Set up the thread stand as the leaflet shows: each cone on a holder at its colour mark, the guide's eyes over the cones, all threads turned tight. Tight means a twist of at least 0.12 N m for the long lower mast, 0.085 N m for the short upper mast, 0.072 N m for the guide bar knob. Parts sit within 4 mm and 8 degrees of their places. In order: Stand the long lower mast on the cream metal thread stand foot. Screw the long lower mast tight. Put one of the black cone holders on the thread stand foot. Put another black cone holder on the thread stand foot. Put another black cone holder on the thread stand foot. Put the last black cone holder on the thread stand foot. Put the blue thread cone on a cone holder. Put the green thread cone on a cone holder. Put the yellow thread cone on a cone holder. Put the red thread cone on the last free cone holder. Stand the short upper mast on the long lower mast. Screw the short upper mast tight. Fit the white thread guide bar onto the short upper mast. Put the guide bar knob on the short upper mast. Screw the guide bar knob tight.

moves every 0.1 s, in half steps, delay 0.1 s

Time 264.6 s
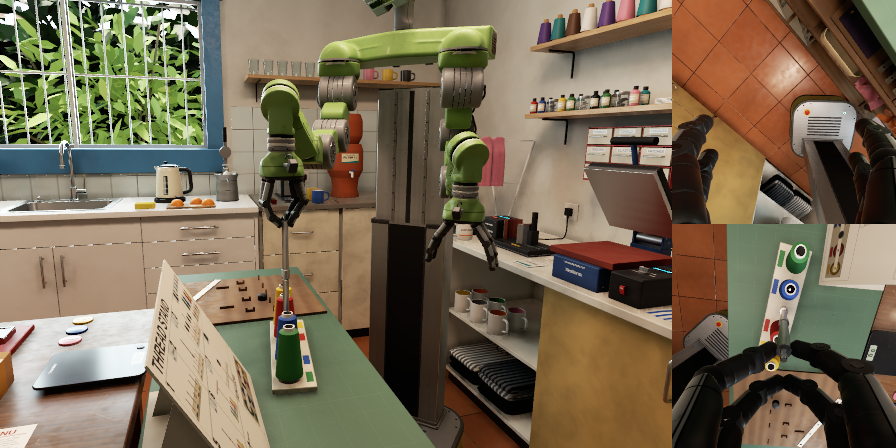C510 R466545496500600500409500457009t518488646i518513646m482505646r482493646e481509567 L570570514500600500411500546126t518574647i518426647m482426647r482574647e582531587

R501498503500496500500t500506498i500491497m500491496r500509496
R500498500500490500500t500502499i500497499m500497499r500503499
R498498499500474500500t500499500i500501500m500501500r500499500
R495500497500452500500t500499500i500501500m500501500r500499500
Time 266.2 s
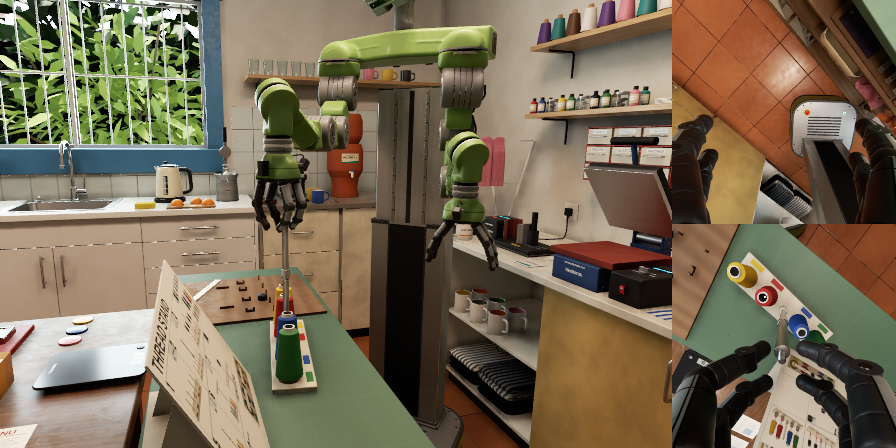C510 R466545488500600500586500449023t519481647i518520646m482519646r482481646e480497563 L570570514500600500411500546126t518574647i518426647m482426647r482574647e582531587

R515498501498394499500
R516498504498394499500
R515498506499396502500
R515498510499396502500
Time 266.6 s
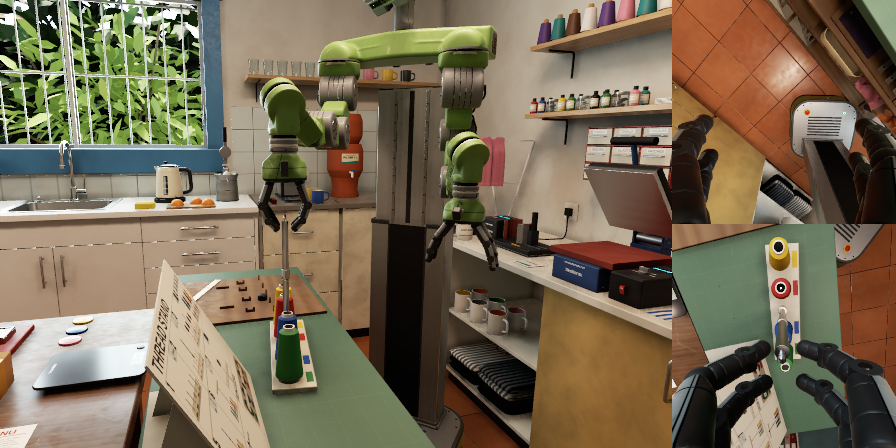C510 R469545488501600500597499524023t519481647i518520646m482519646r482481646e482494563 L570570514500600500411500546126t518574647i518426647m482426647r482574647e582531587

R513498514500394500500
R512498515500394500500
R510498516500394500500
R507500517500394500500
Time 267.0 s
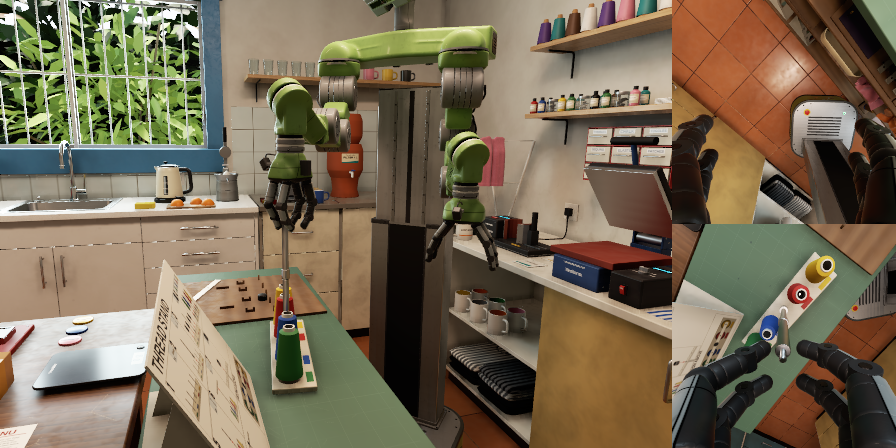C510 R472545490500600500553500585023t519481647i518520646m482519646r482481646e484492566 L570570514500600500411500546126t518574647i518426647m482426647r482574647e582531587

R502500519500396500500e501504512
R499498520500400500500e500508513
R498498517500418500500e499506511
R498498513500442500500e497504505
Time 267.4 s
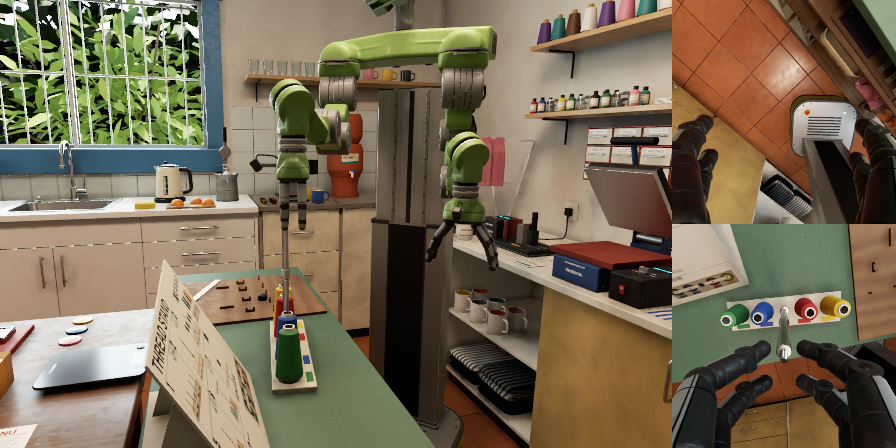C510 R472545493500600500482500598023t519481647i518520646m482519646r482481646e485492569 L570570514500600500411500546126t518574647i518426647m482426647r482574647e582531587

R498500508500468500500e497506501
Re499502497
R499498502
hold
